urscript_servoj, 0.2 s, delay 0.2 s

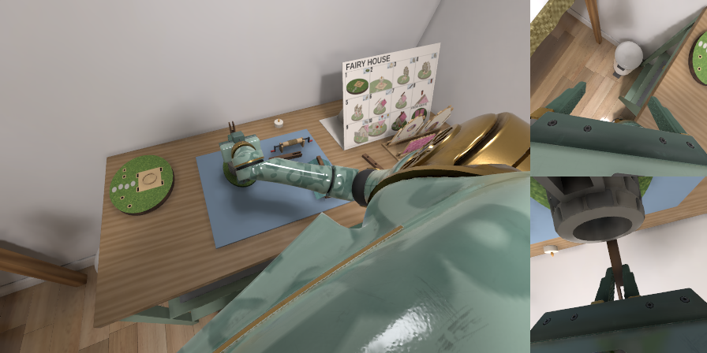R joints 17 35 -34 106 -5 -77 94, 552 -323 114, 85 -37 -38, 40 92 0, 15. L joints 30 62 -30 121 79 -98 71, 469 337 170, 45 -1 -89, -1 -100 0, 110. Torso joints 365. Base. Camera 110 -50 592, 43 -40 -81, -68 -73 0
servoj([0.3050, 0.6082, -0.5883, 1.8582, -0.0898, -1.3407, 1.6405]) # right
rq_move(221) # right
servoj([0.5323, 1.0769, -0.5150, 2.1184, 1.3843, -1.7035, 1.2431]) # left
rq_move(0) # left
set_torso([0.365])
set_base([0.000, 0.000, 0.0000])

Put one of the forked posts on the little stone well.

servoj([0.3097, 0.6078, -0.6092, 1.8262, -0.1083, -1.3227, 1.6635]) # right
rq_move(255) # right
servoj([0.5316, 1.0761, -0.5153, 2.1176, 1.3830, -1.7028, 1.2424]) # left
set_base([0.000, 0.000, -0.0001])
